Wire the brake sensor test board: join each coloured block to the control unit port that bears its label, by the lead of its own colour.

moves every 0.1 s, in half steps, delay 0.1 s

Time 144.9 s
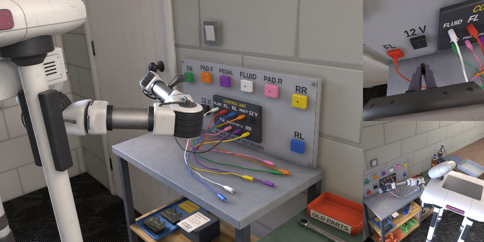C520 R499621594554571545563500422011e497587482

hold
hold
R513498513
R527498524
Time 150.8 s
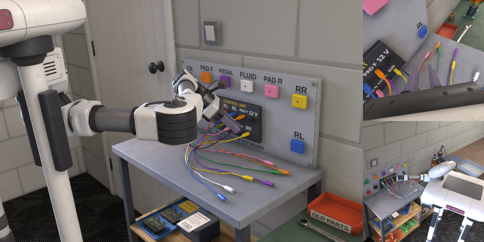C520 R538615531571570492489500401024e492574444

R548552436500526500500
R545554444500524500500
R543554450500520500500
R533544462500514500500
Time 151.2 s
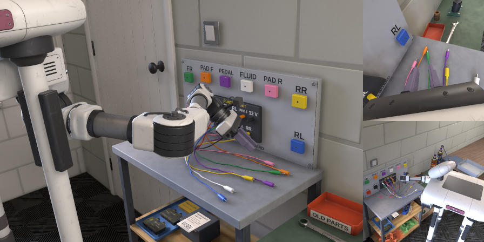C520 R550627516567571478469500405024e490580440

R523530475500510500500
R510514487500506500500
hold
hold
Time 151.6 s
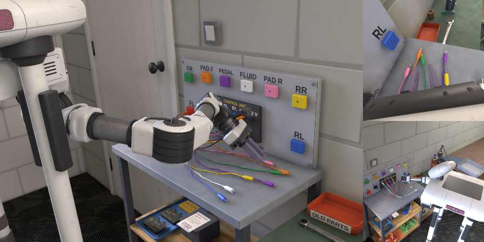C520 R554633511565571474463500407024e489584439

R512508494500502500500
R528516487
R541526481500504500500
R543528478500506500500
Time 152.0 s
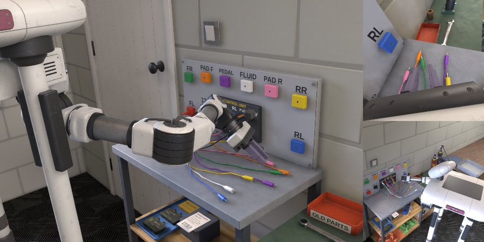C520 R558635509565571473462500408024e489584439

R536532483
R526532487500502500500
R513530493
R505524497
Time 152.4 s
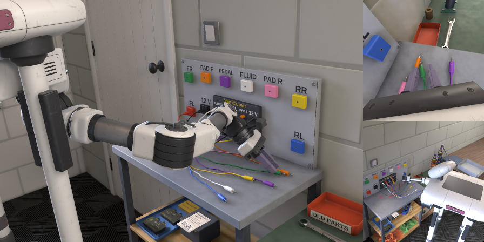C520 R565641506564571471459500409024e490587440

R502514501
R500506500
hold
hold
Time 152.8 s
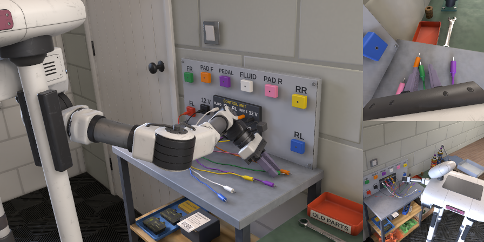C520 R565643506565571471459500409024e489589441

R497504500500500500476
R496504502
hold
hold
hold
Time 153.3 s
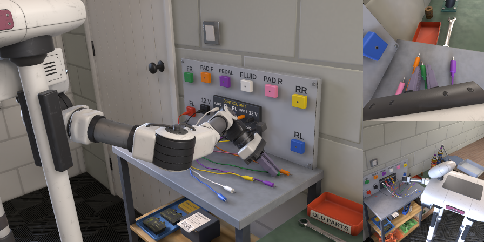C520 R565643506565570471459500409012e489589441

hold
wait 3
R491486498
R481466495500498503500
R471438505500490500500
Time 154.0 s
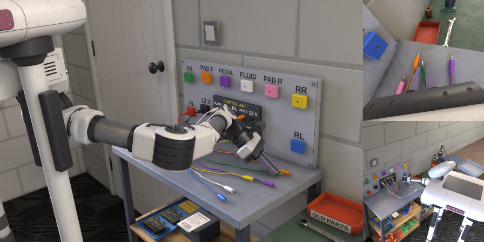C520 R563642506565571471459500409011e489588440

R460420522500480500500
R453412537500474500500e495444478
R451408545500470500500e495446483
R448410553500470500500
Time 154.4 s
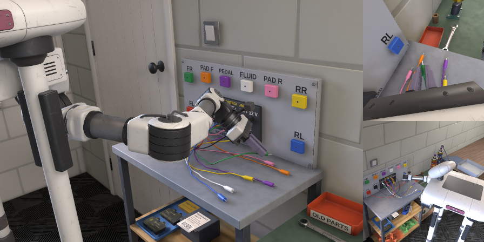C520 R556628510568571479470500404011e488580435

R444416558500470500500
R439426564500470500500
R434434570500470500500
R431446578500472500500
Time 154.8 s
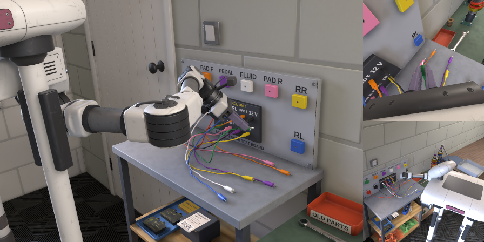C520 R544610521571571494492500400011e488571434

R428458581500474500500
R426468584500476500500
R424472585500478500500
R425474588499478502500
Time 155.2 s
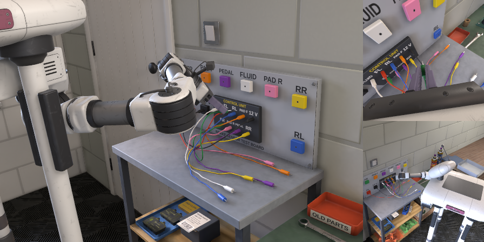C520 R527600540570570509513500401011e491566442

R425474588500476500500
R423478587502476501500
R425480588502478501500
R425482591500480500500
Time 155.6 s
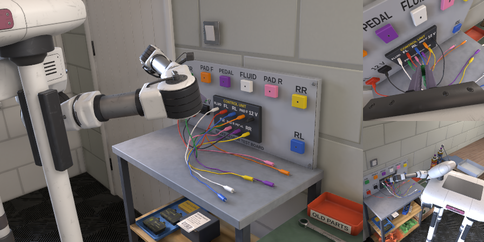C520 R510595558568571521530500404011e495563457

R427484592500482500500
R428488594500484500500
R431492593500484500500
R432496595500486500500
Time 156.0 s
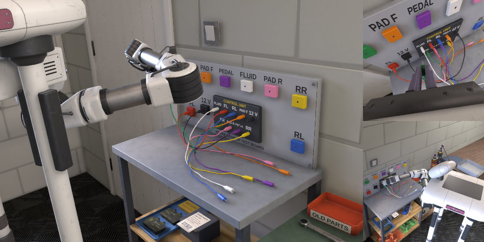C520 R495592578565571529541500409011e497559476

R434500596502486501500
R443502598502486501500
R460500596500484500500
R489500588500480500500
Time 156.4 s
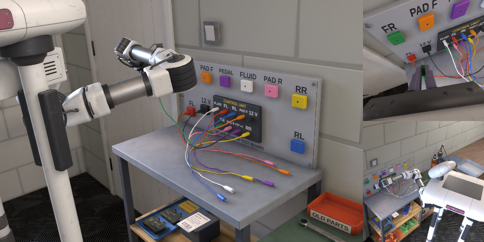C520 R482591598561571535550500413011e494558497

R516500576500478500500
R530500555503482500500
R529500534503486500500
R519500515
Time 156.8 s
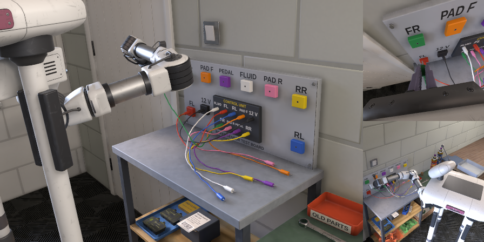C520 R484591612556571543561500421011e492559505

hold
hold
hold
hold
R514496511
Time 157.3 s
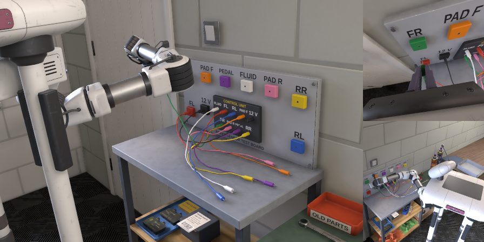C520 R486591613555571545563500422011e492560505

R527494524
R533494529
R532496528500500500500
R525496520
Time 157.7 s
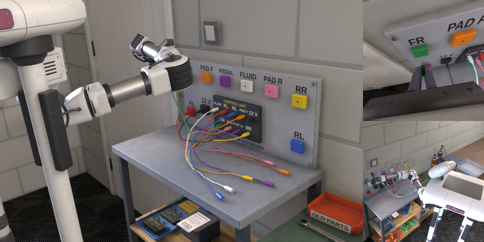C520 R491590618555571544563500422011e492560507

R517498514
R513500513
R513500510
R508500506
